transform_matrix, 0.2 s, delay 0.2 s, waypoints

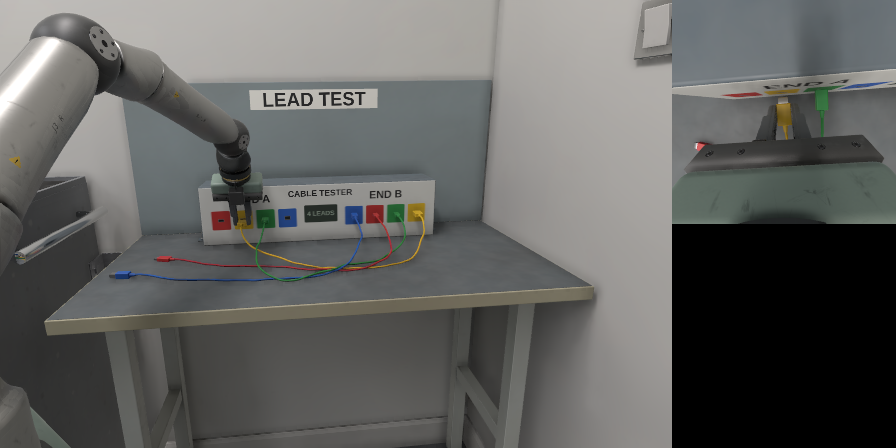R 681 346 74, 31 29 -91, 68 -73 0, 20. Camera 15 -432 334, 77 57 -27, 59 -81 -2
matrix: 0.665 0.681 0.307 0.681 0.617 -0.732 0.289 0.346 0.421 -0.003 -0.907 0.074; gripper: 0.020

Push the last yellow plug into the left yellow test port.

matrix: 0.661 0.684 0.308 0.688 0.619 -0.729 0.293 0.354 0.425 -0.003 -0.905 0.075; gripper: 0.000
